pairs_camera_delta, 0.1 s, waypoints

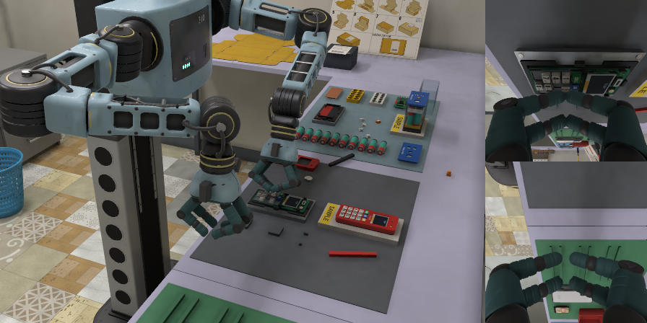R -51 135 937, -5 93 37, 92 19 -34, 7, tips 19 -12 110, 19 12 109, -19 12 109, -19 -12 109. L 69 79 1222, -18 98 5, 92 18 -35, 0, tips 19 7 110, 19 -9 110, -19 -6 109, -19 7 109. Base. Camera 1492, 0 -88 -48

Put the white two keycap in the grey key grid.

R: position x=+0 y=-1 z=+0 rotation rx=-0.2 ry=-0.5 rz=-0.3 grip=+1 thumb thumb_x=+0 thumb_y=-1 thumb_z=+0 index index_x=+0 index_y=+0 index_z=+0 middle middle_x=+0 middle_y=-1 middle_z=+0 ring ring_x=+0 ring_y=+0 ring_z=+0 | L: position x=+0 y=+4 z=+2 rotation rx=-0.3 ry=-0.2 rz=+0.2 thumb thumb_x=+0 thumb_y=-3 thumb_z=-2 index index_x=+0 index_y=+5 index_z=-4 middle middle_x=+0 middle_y=+2 middle_z=-1 ring ring_x=+0 ring_y=-3 ring_z=-1 | base forward=+0 left=+0 turn_left=+0.0
